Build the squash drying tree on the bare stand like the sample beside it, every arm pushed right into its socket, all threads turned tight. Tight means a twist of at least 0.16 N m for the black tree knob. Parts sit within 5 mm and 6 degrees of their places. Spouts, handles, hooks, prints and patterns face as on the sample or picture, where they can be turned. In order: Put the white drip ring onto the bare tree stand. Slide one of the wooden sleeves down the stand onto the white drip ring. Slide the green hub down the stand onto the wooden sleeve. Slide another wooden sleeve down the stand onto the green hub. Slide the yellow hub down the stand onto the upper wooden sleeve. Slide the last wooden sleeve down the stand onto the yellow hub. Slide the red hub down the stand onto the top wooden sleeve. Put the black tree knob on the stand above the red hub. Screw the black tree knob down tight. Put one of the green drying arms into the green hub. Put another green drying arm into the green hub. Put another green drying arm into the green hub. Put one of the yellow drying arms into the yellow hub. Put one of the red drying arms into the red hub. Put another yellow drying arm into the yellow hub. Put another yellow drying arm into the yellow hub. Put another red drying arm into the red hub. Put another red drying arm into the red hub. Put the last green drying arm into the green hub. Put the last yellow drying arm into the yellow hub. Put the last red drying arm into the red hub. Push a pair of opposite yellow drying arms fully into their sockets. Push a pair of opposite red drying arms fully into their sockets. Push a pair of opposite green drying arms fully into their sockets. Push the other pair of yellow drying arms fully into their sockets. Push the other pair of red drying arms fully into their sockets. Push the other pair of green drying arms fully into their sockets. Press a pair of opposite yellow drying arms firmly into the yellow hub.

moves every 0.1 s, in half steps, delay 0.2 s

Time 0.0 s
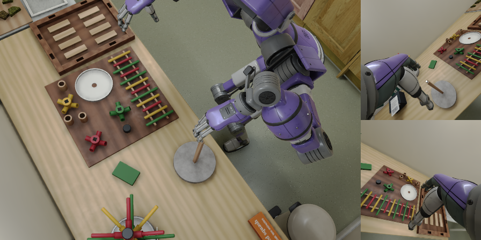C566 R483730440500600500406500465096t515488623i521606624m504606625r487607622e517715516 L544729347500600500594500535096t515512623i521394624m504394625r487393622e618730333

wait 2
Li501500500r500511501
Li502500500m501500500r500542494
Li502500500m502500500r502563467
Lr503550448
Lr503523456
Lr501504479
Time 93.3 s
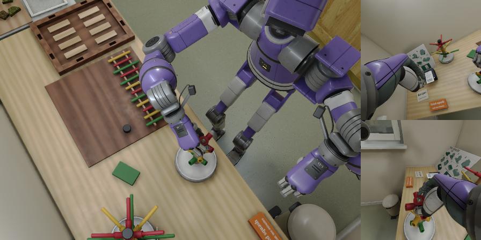C566 R537752342552585510520499402030t516523624i524568625m506568625r490542556e500749425 L583699298500600501571500570000t516458622i523443624m506443623r490460565e647709314

Rt500494500i500507500m500507500r500499505 Lt499510503i501498501m500497502
Rt499496500r500498506 Li501498501
Rr500499506
R498496499r500500504 L499504502
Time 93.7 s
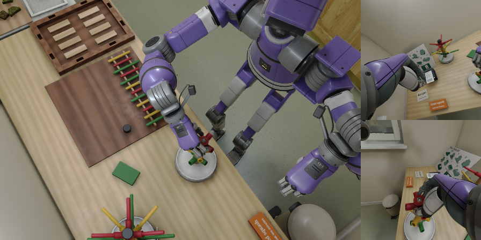C566 R537752343552585510520499402040t516518624i524574625m506574625r490542558e500749425 L583699299500600501571500570001t515459623i523443625m506443624r490460565e647709314

R494478499r500500503 L491518509503504499500e511506501
R487460500499502502500 L482538517504508497500e519504503
R465458511501512507500t500501500 L471562525505510496500e525510504
R439472525501524512500 L462584530507512495500e521522502
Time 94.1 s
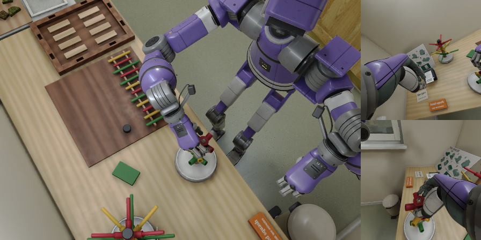C566 R537750342552585510520499402045t515517624i524576625m506577625r490541565e500748425 L583700299500600501572499569007t515464624i524443625m506442625r490459566e647710314

R421508538500534518500 L453600529509514496500e512534499
R414546543502540522500 L451608524509514496500e504540497
R415568541504544522500 L454610519506514497500e501540498
R419574538505546521500 L459610514506512497500
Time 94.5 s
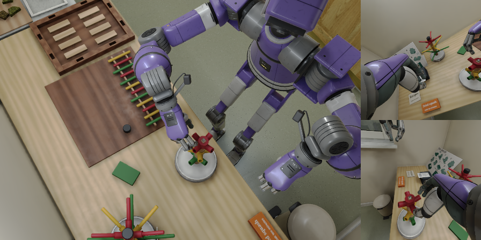C566 R525746347546589502505500400044t515517624i524576625m506577625r490540566e495744432 L575717305504600505578494563007t515464624i524443625m506442625r490459566e651714314

R421578538506546519500 L459610512507512499500
R421582538508546520500 L458614512509512500500
R421580538509546521500 L458612512508512502500
R420580539510548519500 L459614514508512502500
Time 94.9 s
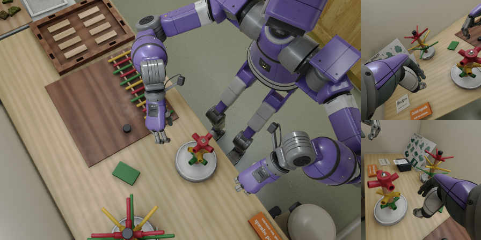C566 R507761355531595493471502404044t515517624i524576625m506577625r490540566e493748449 L566741309507599510583488554007t515464624i524442625m506442625r490459566e650722314

R419578541510548519500 L459616517507514504500
R423572538511544517500 L460612520507514504500
R428564537512538515500e505508521 L461606527508514506500
R437556534510532515500e503506515 L463600532509514509500
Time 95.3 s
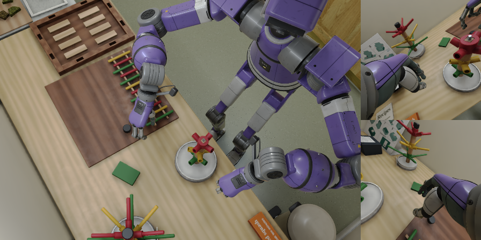C566 R490778363514599492440502420044t515517624i524576625m506577625r490540566e494753459 L557765312507599515588486546007t515464624i524442625m506442625r490459566e648732314

R446550530510528512500e503508511 L467592541509514509500
R456544524507522508500 L470576548507514508500
R468536517505514507500 L475556548507514508500
R480530512504508505500 L480540546507514508500
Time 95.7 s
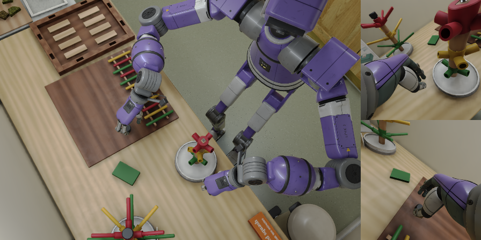C566 R476791371503600497422501437044t515517624i524576625m506577625r490540566e494755462 L549786319505598521593488535007t515464624i524442625m506442625r490459566e645743316

R490518506 L488528539507512508500
R496506503500502500500 L492518532505510507500
L496508516
L497502505502502501500
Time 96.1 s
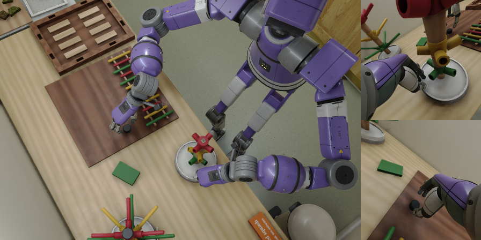C566 R470797373500600500418500443044t515517624i524576625m506577625r490540566e495756463 L545796329501597525596492525007t515464624i524442625m506442625r490459566e643749318

hold
hold
R503516499 L503506499
R503532499502500501500 L503514499
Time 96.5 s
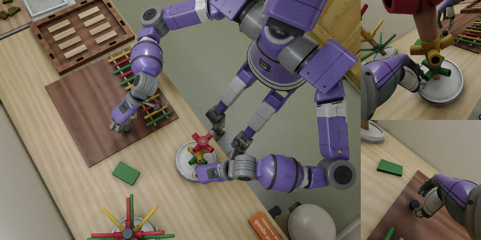C566 R470797374500600500418500443044t515517624i524576625m506577625r490540566e495756463 L544797331500596527597493523007t515464624i524442625m506442625r490459566e642750318

R502538501 L500518500
R500530500 L499518502
R500518500 L500524500
L500528500
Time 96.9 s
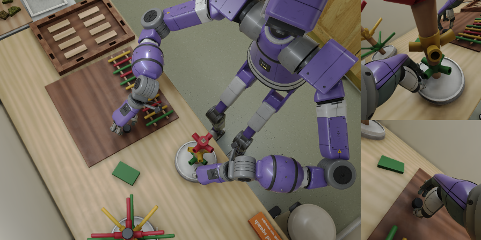C566 R471802374500600501418500443044t515517624i524576625m506577625r490540566e496758463 L544799331500596527597493523007t515464624i524442625m506442625r490459566e643750319

L503522499
Lm500496503
Lm500495504
hold
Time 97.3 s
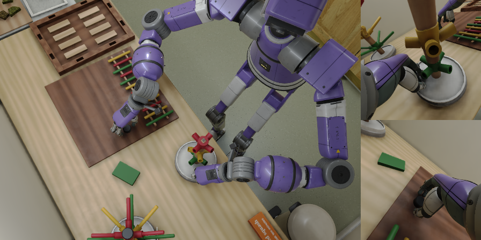C566 R471804374500600500418500443044t515517624i524576625m506577625r490540566e497759463 L544801331499596527597495523005t515464624i524442625m506445622r490459566e642752319

L505518498m500494505
hold
R499500497 Lm501492506
hold
R500500496 Lt500499500m501490507
Lm500489507
Lm500488507
R498500499 Lm500487507
